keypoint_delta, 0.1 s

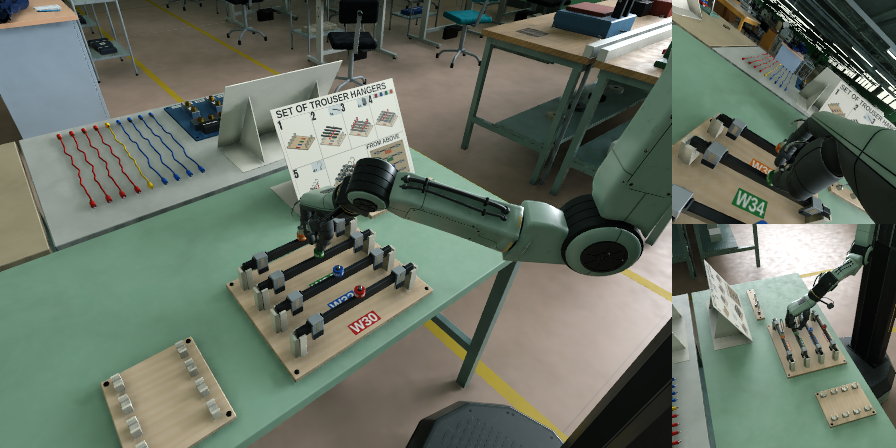R -27 584 656, -5 100 7, -52 -9 85, 7, tips 19 42 149, 27 68 151, 5 67 150, -16 62 145. Base. Camera 709, 1 63 77, 100 -2 0

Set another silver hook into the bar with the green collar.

R501505500496499505503500494t502513496i499491497m500496498r500501500 B500500500
